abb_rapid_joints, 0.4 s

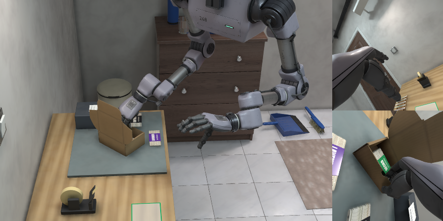R joints -30 -5 103 -29 -34 -3, 303 -308 60, 7 -42 -91, 99 15 0, 15, tips 15 32 124, 22 62 125, 5 61 125, -12 61 121, -31 60 110. L joints -22 11 129 69 -30 -58, 442 161 294, 69 -39 -61, -49 36 -79, 96, tips 15 12 123, 26 -105 124, 5 -106 125, -16 -106 122, -40 -102 103. Torso joints 625. Base. Camera 1530 963 1261, -65 -54 -54, -64 76 0
T_ROB_R: MoveAbsJ [-29.9,-4.6,103.3,-28.6,-33.8,-2.7], vmax, fine, tool0;
T_ROB_R: g_MoveTo 14.9;
T_ROB_R: Set_thumb [15.4,31.5,123.8];
T_ROB_R: Set_index [21.8,61.8,125.0];
T_ROB_R: Set_middle [5.0,61.1,124.9];
T_ROB_R: Set_ring [-12.0,60.6,121.1];
T_ROB_R: Set_little [-30.8,60.0,109.6];
T_ROB_L: MoveAbsJ [-21.8,11.4,128.9,68.8,-29.5,-57.6], vmax, fine, tool0;
T_ROB_L: g_MoveTo 96.0;
T_ROB_L: Set_thumb [15.0,12.0,123.1];
T_ROB_L: Set_index [25.9,-105.4,124.4];
T_ROB_L: Set_middle [5.0,-106.2,125.3];
T_ROB_L: Set_ring [-16.1,-106.4,121.7];
T_ROB_L: Set_little [-39.7,-102.0,103.2];
Set_torso [625.3];
Set_base [0.0,0.0,0.0];

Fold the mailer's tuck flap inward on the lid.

T_ROB_R: MoveAbsJ [-30.5,-5.0,107.8,-26.3,-37.1,-5.9], vmax, fine, tool0;
T_ROB_R: g_MoveTo 18.4;
T_ROB_R: Set_thumb [15.3,28.9,124.4];
T_ROB_R: Set_index [21.8,64.1,125.0];
T_ROB_R: Set_middle [5.0,64.3,125.4];
T_ROB_R: Set_ring [-12.1,65.1,122.1];
T_ROB_R: Set_little [-32.4,65.0,109.6];
T_ROB_L: MoveAbsJ [-19.0,9.3,126.9,66.7,-32.8,-56.7], vmax, fine, tool0;
